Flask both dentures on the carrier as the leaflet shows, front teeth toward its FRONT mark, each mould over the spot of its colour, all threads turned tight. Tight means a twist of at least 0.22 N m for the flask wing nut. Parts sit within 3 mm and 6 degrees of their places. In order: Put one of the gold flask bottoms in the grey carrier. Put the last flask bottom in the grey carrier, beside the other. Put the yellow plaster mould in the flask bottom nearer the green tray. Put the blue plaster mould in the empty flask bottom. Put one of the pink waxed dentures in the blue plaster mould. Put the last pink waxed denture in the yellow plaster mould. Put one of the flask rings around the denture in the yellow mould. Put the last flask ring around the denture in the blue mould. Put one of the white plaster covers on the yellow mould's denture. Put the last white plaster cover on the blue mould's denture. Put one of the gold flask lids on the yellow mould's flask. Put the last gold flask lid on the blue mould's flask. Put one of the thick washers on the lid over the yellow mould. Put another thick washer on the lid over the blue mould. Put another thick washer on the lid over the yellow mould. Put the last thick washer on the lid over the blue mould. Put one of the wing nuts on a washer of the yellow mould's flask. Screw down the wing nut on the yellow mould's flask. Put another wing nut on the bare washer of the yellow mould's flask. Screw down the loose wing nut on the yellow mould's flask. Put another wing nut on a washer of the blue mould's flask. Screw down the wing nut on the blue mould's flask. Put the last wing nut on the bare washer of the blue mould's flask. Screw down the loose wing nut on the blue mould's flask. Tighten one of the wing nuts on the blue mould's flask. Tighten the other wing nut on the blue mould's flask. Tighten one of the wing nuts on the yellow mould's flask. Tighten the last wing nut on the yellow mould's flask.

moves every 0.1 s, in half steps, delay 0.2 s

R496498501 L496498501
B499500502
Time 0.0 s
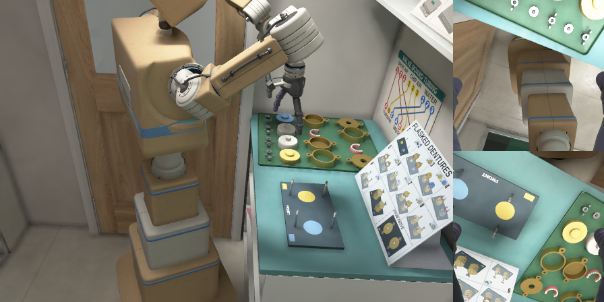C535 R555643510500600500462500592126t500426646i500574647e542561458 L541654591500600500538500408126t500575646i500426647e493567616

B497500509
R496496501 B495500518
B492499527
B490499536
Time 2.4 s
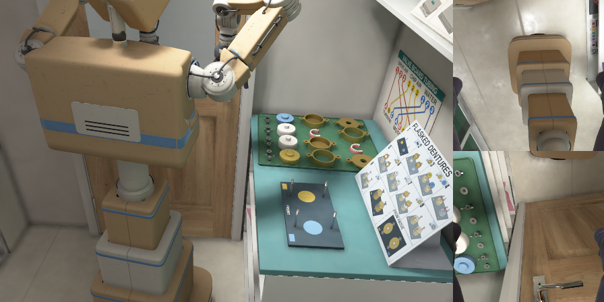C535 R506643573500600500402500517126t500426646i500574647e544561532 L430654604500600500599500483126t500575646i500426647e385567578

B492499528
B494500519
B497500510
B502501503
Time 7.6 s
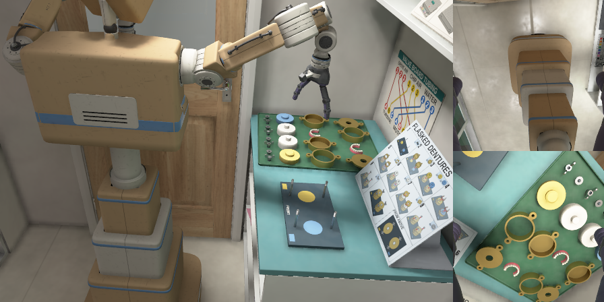C535 R581646540499600501440498580126t500426646i500574647e548566497 L409654620500600500600500494126t500575646i500426647e366567587

hold
hold
hold
hold
R497496497
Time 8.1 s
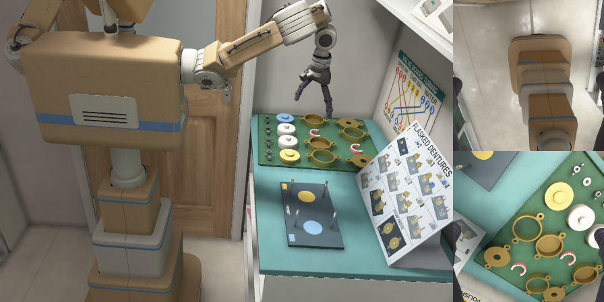C535 R581646539500600500441500580126t500426646i500574647e548566496 L410654620500600500600500494126t500575646i500426647e366567587

R495494497
hold
hold
hold
R497498497 L497500497
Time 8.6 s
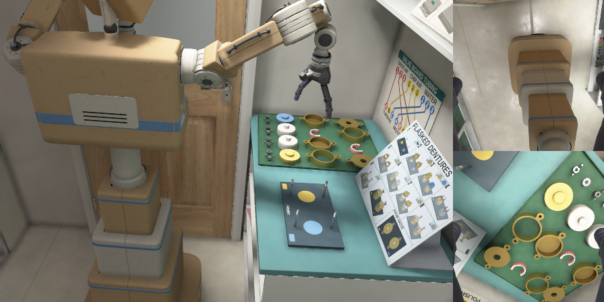C535 R581646539500600500441500580126t500426646i500574647e548566496 L409654620500600500600500494126t500575646i500426647e365567587

R497506497e502510507 L497506497e504512501
R497518497e504524507 L497518497e503526503
R499530498e504538507 L499532498e503540503
R499540498500500500500e505548505 L499542498e505548505
R497550497e507554504 L499552498e504556507
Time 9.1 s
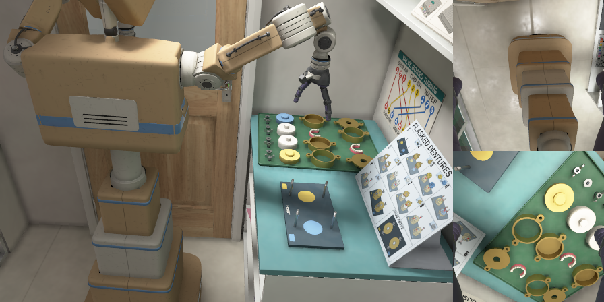C535 R581650539500600500441500580126t500426646i500574647e548570496 L409658620500600500600500494126t500575646i500426647e365572587

R497550497e507552504 L497550497e502554507
R497544497e505548505 L497544497e503548505
R497538497e503544505 L497540497e503546503
R497540497e503544505 L497542497e505546503
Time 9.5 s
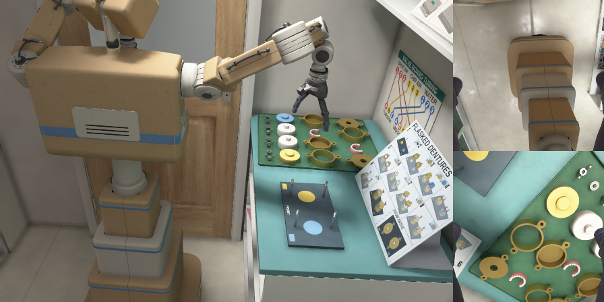C535 R581659539500600500440500580126t500426646i500574647e549578496 L409668620500600500600500494126t500575646i500426647e365580588

R499538498e503544505 L499540498e505546503
R499540498e502546507 L499540498e503546503
R496542499e502546507 L497544497e503548503
R496542499e502546507 L497542497e503548503
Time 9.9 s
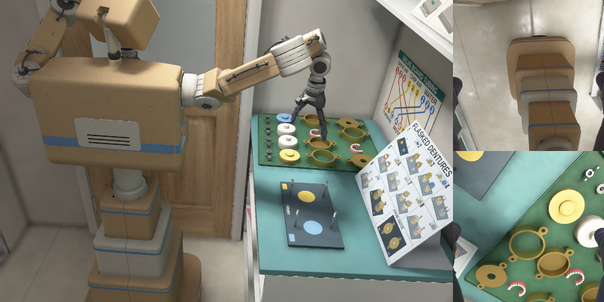C535 R581668539500600500441500580126t500426646i500574647e549587496 L410677619500600500600500494126t500575646i500426647e365589589

R497542497e503548505 L496544499e503550505
R499538498e503546505 L498538500e503548505
R499540498e503544505 L499540498e503548505
R499536498e502542507 L499538498e503546505
